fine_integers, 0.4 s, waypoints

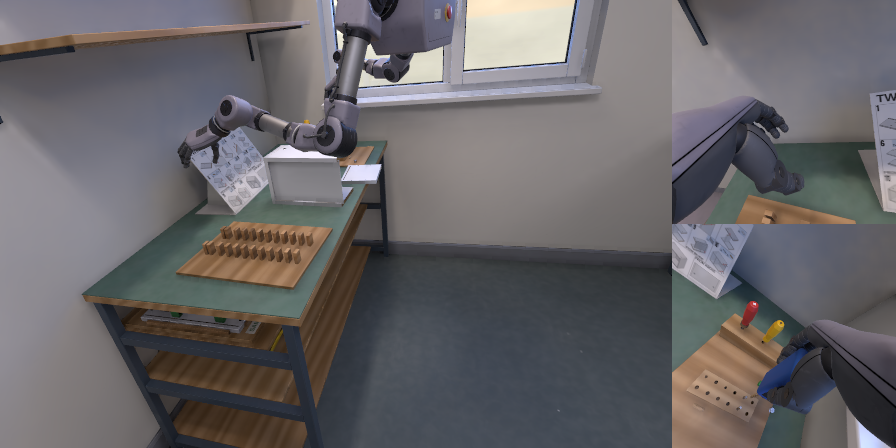R 597 -473 1073, -8 -2 -100, 96 28 -9, 36, tips 15 18 124, 22 69 125, 5 69 126, -13 68 121, -31 63 109. L 540 432 1095, 42 -13 -90, -71 -66 -24, 65, tips 15 -6 124, 24 -87 125, 5 -87 125, -14 -86 122, -36 -87 109. Base. Camera -450 1156 1417, 50 -72 -47, -85 -52 -11
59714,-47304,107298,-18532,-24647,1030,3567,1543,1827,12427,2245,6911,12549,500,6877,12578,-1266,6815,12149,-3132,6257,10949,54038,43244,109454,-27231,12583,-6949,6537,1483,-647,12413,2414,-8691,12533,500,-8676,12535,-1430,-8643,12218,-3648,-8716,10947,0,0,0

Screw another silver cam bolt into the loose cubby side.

58154,-47711,104853,-18457,-24537,1385,2158,1948,5896,10929,2044,4589,11711,500,5579,12068,-1263,6221,11960,-3171,6245,10951,54052,43261,109414,-27275,12542,-6905,6464,1494,-657,12416,2406,-8710,12532,500,-8659,12533,-1443,-8664,12238,-3701,-8719,10894,34,11,-1
